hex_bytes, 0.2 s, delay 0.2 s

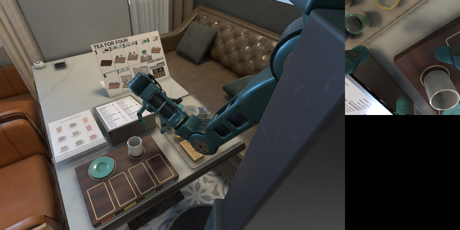R -58 593 578, -1 100 0, -52 -1 -86, 92, tips 0 -55 152, 47 27 152, -47 27 152. Base. Camera 726, 1 69 72, 100 -2 0

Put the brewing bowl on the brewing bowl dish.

84559A8138027E99A75F0800800800800800800800800800800800800
